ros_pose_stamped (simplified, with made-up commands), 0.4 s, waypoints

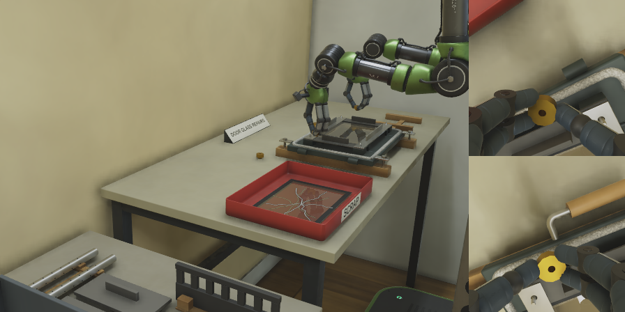R 414 -210 119, -7 1 -100, -96 27 7, 13, tips 0 -14 142, 12 15 145, -12 18 146. L 410 200 119, -6 5 -100, 82 -57 -8, 13, tips 0 14 143, 12 -16 145, -12 -16 146. Base. Camera -204 1729 578, 48 -81 -32, -86 -52 2
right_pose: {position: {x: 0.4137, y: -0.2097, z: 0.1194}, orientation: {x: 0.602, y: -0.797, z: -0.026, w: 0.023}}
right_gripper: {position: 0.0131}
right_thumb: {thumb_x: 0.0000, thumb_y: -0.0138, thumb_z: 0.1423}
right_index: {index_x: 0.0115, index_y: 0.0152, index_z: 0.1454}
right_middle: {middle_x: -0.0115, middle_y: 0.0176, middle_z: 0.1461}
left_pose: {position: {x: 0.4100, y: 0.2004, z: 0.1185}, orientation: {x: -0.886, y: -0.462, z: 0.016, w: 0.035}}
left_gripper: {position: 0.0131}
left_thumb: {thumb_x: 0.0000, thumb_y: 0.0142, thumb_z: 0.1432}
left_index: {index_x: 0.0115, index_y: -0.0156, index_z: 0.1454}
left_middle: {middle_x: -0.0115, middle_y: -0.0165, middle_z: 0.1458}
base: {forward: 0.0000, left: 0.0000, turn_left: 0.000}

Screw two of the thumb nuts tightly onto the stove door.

right_pose: {position: {x: 0.3201, y: -0.1675, z: 0.1257}, orientation: {x: 0.724, y: -0.689, z: -0.028, w: 0.026}}
right_gripper: {position: 0.0000}
right_thumb: {thumb_x: 0.0000, thumb_y: 0.0124, thumb_z: 0.1282}
right_index: {index_x: 0.0115, index_y: -0.0097, index_z: 0.1334}
right_middle: {middle_x: -0.0115, middle_y: -0.0110, middle_z: 0.1322}
left_pose: {position: {x: 0.3162, y: 0.1575, z: 0.1260}, orientation: {x: -0.872, y: -0.488, z: 0.017, w: 0.034}}
left_gripper: {position: 0.0000}
left_thumb: {thumb_x: 0.0000, thumb_y: -0.0108, thumb_z: 0.1302}
left_index: {index_x: 0.0115, index_y: 0.0071, index_z: 0.1354}
left_middle: {middle_x: -0.0115, middle_y: 0.0083, middle_z: 0.1339}
base: {forward: 0.0000, left: 0.0001, turn_left: 0.000}
